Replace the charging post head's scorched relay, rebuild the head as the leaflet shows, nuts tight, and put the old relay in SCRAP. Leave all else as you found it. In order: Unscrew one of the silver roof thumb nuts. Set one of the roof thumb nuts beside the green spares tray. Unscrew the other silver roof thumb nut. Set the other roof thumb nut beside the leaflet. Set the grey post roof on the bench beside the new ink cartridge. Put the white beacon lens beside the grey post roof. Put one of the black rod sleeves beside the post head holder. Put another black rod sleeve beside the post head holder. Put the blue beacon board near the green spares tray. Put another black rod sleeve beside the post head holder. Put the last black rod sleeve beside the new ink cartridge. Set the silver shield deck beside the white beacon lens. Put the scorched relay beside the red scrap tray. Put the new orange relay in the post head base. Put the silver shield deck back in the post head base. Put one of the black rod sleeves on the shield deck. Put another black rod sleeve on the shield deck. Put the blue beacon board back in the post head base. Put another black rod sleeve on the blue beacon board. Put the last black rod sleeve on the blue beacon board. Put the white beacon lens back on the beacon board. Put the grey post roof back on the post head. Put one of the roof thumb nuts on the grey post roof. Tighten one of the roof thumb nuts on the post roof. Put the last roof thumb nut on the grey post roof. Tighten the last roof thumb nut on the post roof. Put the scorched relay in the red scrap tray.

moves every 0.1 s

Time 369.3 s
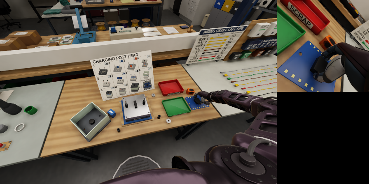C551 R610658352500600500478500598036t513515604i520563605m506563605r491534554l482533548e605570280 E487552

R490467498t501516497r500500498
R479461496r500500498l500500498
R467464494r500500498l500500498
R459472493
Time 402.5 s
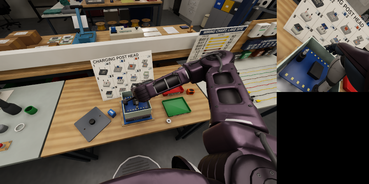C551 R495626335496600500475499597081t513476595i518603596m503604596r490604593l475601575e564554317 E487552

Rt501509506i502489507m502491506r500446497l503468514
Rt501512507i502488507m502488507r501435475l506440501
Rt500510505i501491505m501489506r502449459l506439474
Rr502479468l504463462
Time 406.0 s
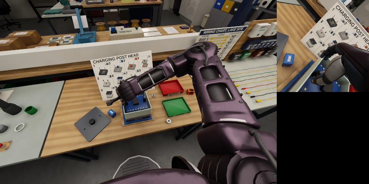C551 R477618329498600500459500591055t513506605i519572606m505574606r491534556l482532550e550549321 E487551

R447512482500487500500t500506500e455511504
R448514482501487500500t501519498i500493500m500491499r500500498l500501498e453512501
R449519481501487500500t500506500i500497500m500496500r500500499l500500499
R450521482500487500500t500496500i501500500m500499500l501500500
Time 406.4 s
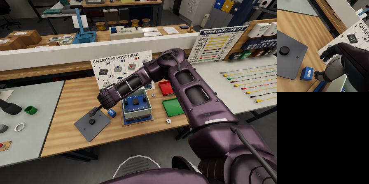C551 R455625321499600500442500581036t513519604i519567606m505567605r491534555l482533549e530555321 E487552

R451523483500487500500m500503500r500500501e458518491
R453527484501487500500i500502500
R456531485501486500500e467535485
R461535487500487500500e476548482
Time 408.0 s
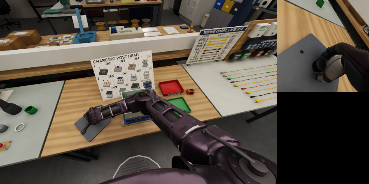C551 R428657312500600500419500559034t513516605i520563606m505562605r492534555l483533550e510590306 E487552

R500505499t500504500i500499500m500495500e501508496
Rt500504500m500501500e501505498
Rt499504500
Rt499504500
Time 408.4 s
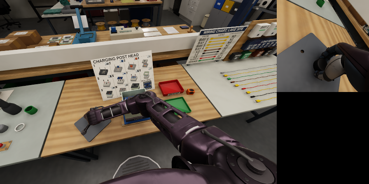C551 R428657312500600500419500559030t513520605i520563606m505563605r492534555l483533550e511592305 E487552

Rt500505500
Rt500501500i500497500m500499500
Rt501513496i499491498m500492498r500500499l500500499
Rt502525491i499484496m500486496r500500497l500500498
Rt504532485i498480494m500483493
Rm500485494l501500498
R500499499t504532486m500484494r500500498l501500498
R500490499r500500498e503500501
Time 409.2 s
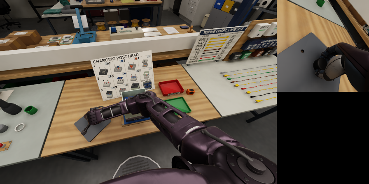C551 R428658312500600500419500559025t513523604i521562605m505561605r492534552l483533547e511592305 E487552

R500478499i497481495r500500498l500500498e506500503
R501462500500503500500e508499504
R505449501500506500500r500500498l500500498e508490509
R514445504500509500500e513478517
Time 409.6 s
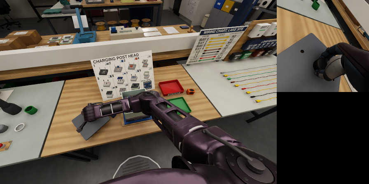C551 R429644312500600500422500562026t513523604i520561606m505560605r492533550l482533545e514591307 E487552

R524448507500511500500e517469522
R534455510500512500500r500501498l500501499e524460525
R541462513500512500500e528453524
R546470514500512500500e532451520
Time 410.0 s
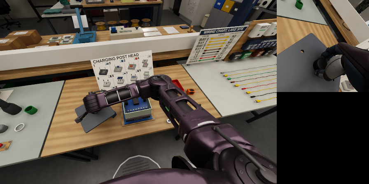C551 R440627316500600500432500573026t513523604i520561606m505560605r492534549l482533544e524575316 E487552

R550474515500513500500e536448516
R552479516500513500500e537452510
R553482517500513499500e538453506
R553486516500512499500e537455500
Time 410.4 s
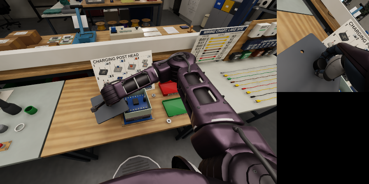C551 R464617323500600501448499585026t513523604i520561606m505560605r492534548l482534544e540556321 E487552

R553489517500513499500e540470496
R553492516499513500500e547485493
R553495516499513500500e548493490
R546500515500511500500e540499489
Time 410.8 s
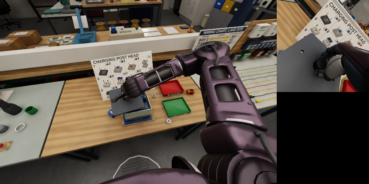C551 R487615331499600500465500594026t513523604i520561606m505560605r492534548l482534544e559548318 E487551

R536505511500509499500e530505490
R519503505e517503494
R506500501e504498498
hold
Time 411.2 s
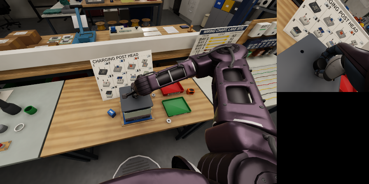C551 R496616334500600500472500596026t513523604i520561606m505560605r492534548l482534544e567548316 E487552

hold
hold
hold
R499497498
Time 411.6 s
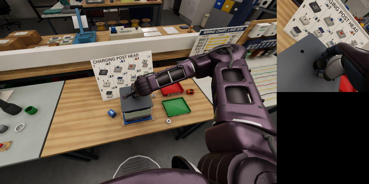C551 R497617334500600500472500596026t513523604i520561606m505560605r492534548l482534544e567549316 E487552

R499496498
hold
hold
hold
R500500499500499501500
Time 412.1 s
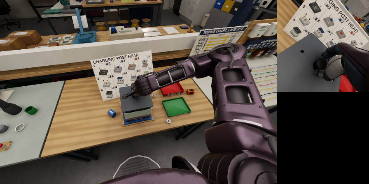C551 R497616334500600500472500596026t513523604i520561606m505560605r492534548l482534544e567548316 E487552

R501502500500498503500
R502503500
R501503499
R499504499
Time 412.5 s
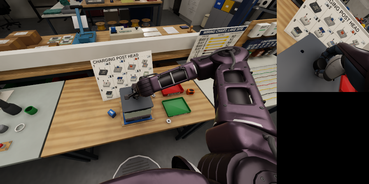C551 R497619335497600499471500596026t513523604i520561606m505560605r492534548l482534544e569550315 E487552

R498505498
hold
hold
hold
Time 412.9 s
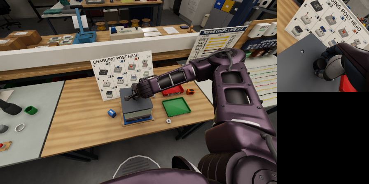C551 R497620334498600499471500596026t513523604i520561606m505560605r492534548l482534544e569552315 E487552

R500502499
R499507499
R499508499
R499506499
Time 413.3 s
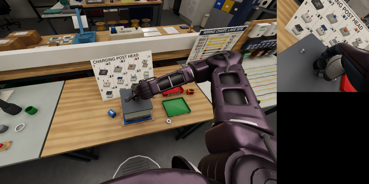C551 R497623335498600499471500596026t513523604i520561606m505560605r492534548l482534544e568554316 E487552

hold
hold
hold
R499500498t501517495i499490498m500492498
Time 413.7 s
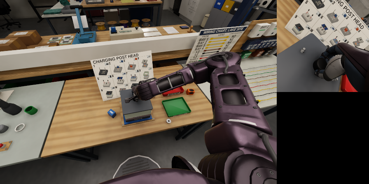C551 R497624335498600499471500596026t513523604i520561606m505560605r492534548l482534544e568555316 E487552

Rt500499500i500499500m500499500
R500500499t500498500i500502500m500502500
R500500499t500496500i500504500m500504500
R500499498t500488500i499510500m500511500r500500502l500500501
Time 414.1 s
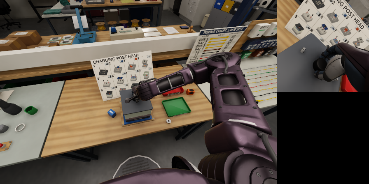C551 R497625335497600500471500596032t513519605i520564606m505563605r492534548l482534544e568555316 E487552

R499495499t500486500i499510500m500511500r500498502l500500503
R499482499t500491500i500504500m500505500r500499505l500499503
R502470501t500497500r500500503e506477497
R515473513500497500500i500497500m500498500r500500502l501499502
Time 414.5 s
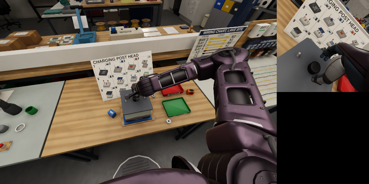C551 R498617336497600500470499595050t513508605i520571606m505570605r492533552l482533547e570551315 E487552

R529485525500494499500t500501500r500500502l501499502
R537500532500494499500l500500501
R538512535500494499500l500500501
R537522534501493499500r500500501l500500501
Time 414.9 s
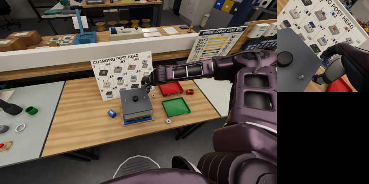C551 R514619350499600499461500592048t513509605i520569606m505570605r492533554l482532548e582549308 E487552

R534527532501493500500
R531533529501494500500r500501501l500500501
R528538525501494499500
R522545520501493499500
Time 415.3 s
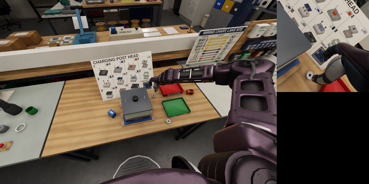C551 R526632361499600500453500588048t513509605i520569606m505570605r492534555l482532549e585554307 E487552

R516549515501494499500
R508546508501496499500r500500501
R503540501501497500500
R499523498
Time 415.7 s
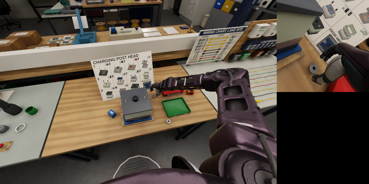C551 R531652365500600500446500584048t513509605i520569606m505570605r492534556l482532550e580565309 E487552

R499507498500500500500
hold
hold
hold
hold
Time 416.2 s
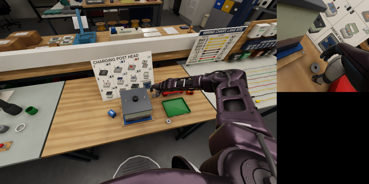C551 R531653366500600500447500585048t513509605i520569606m505570605r492534556l482532550e579566309 E487552

R497507501t500504500i500496500m500495500
R496515502500500499500
R497516502t500505500i500495500m500495500
R499513500t499504500i500494500m500495500
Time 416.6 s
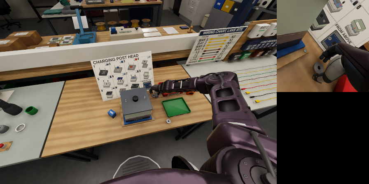C551 R530659367501600500447500585039t513513605i520565606m505565605r492534556l482532550e576570310 E487552

R500508499t499504500i500494500m500495500
R499503499t500504500i500493500m500495500
R499501499t500504500i500493500m500495500
Rt500505500i500493500m500495500
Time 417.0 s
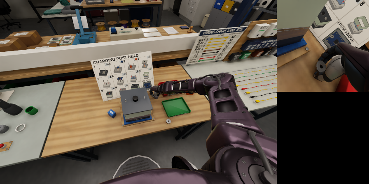C551 R530661367501600500447500585029t513517605i520558606m505559605r492534556l482532550e575572310 E487552

Rt500505500i500493500m500495500
Rt500501500i500498499m500495500
Rt500503499i500496498m500499499
R499498499t501509498i500495498m500498498r500500499
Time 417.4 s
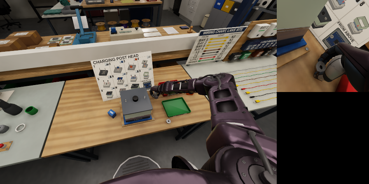C551 R530661367501600500447500585025t512517605i520554605m505556605r492534556l482532550e575572310 E487552

R499490499t501514497i499493498m500496498r500500497l501501498
R499478499t501515496i499493498m500495498
R499464499t501514497i499492498
R499453498500499500500i499492498r500500498l500500498
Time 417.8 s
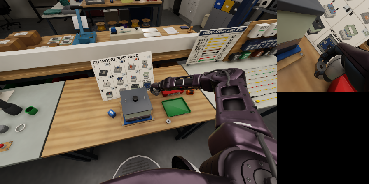C551 R530649367500600501447500585023t512520604i521554605m505556605r492534553l483533548e578566309 E487552

R496447495500496500500t502513497m500494498r500500498e516470494
R492445493500494500500r500500498l500500498e517473491
R485448488499493500500r500500498l500500498
R477452483499493500500
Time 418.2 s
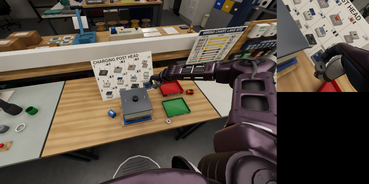C551 R525627363500600500440500580023t513519604i521554606m505556605r492534551l482533545e584554307 E487552

R469458478500493500500r500500498l500501498
R463466474500493500500
R459475471499493499500
R456482469499492500500r499501498l500501499e484490510
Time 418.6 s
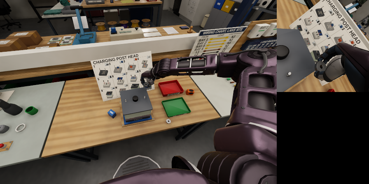C551 R510614352501600500432500573023t513519604i521554606m505556605r492534549l482534544e583547307 E487552

R454490468500493500500e481494512
R453496467500493500500e474498515
R454504467500493500500e471504516
R456510468500493500500e471509515
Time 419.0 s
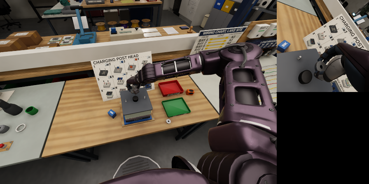C551 R490614338501600501425500566023t513519604i521554606m505556605r491534548l482535543e573546314 E487551

R465517474499494501500t502513497i498492498r500501499e474515512
R475519481499495501500e481517509
R486513490500497500500e488510504
hold
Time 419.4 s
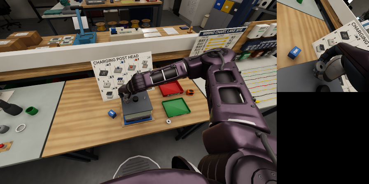C551 R482620332501600500421501561023t513519604i520554606m505556605r491535547l482535543e563551318 E487551

hold
hold
R500500499499500501500
R500501499498500502500
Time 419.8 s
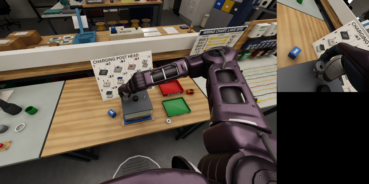C551 R482619332500600499421500561023t513519604i520554606m505556605r491535547l482535543e564551317 E487552

R499502499
R499504499
R499505499
R499504499
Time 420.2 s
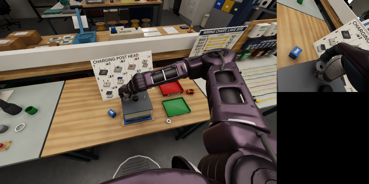C551 R482621332499600498421500561023t513519604i520554606m505556605r491535547l482535543e564553317 E487552

R499502499
hold
hold
R500502499
R500505499
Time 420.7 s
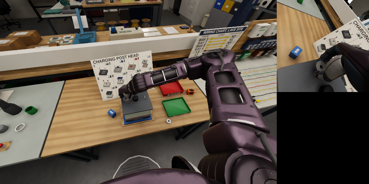C551 R482622332499600498421500561023t513519604i520554606m505556605r491535547l482535543e564553317 E487552

R499505499
R499503499500503500500
R499501499499521499500
R499500499499541499500e483517504
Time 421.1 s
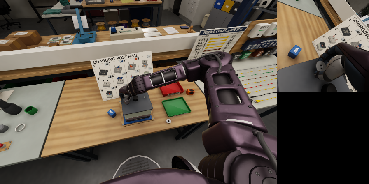C551 R482624332499600497429501571023t513519604i520554606m505556605r491535547l482535543e563556318 E487552

R499500499500551500500e471511507
R499500499501553500500e457491510
R498500499500552500500
R499500499500549499500
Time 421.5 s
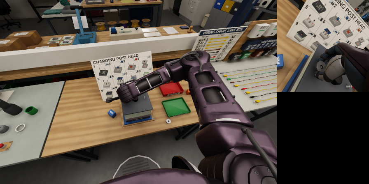C551 R481624332497600498487501599023t512519604i520554606m505556605r491535547l482535543e546555321 E487552

R500499499501532499500e453460499
hold
hold
hold
